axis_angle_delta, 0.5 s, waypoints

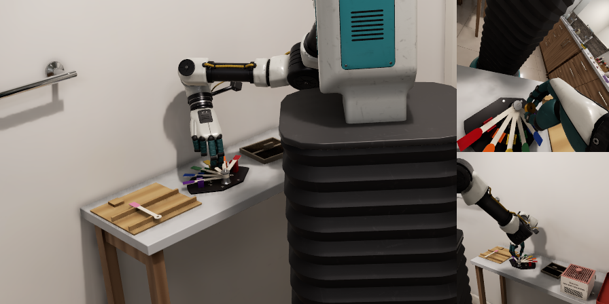R 344 -409 69, 1 0 -100, -27 96 0, 17, tips 15 30 124, 24 62 125, 6 62 125, -10 43 56, -22 41 51. Base. Camera 81 1389 840, 12 -92 -38, -99 -9 -9

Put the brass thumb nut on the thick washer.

position: -2.2 -0.5 -0.3; rotation: 0.00 0.05 1.00 8.9; gripper: 0.3; thumb: 0.1 1.2 -0.3; index: -0.1 -0.7 -0.2; middle: 0.0 -0.6 -0.2; ring: -0.1 0.0 0.0; little: 0.1 -0.1 0.0
base: 0.0 0.0 0.0
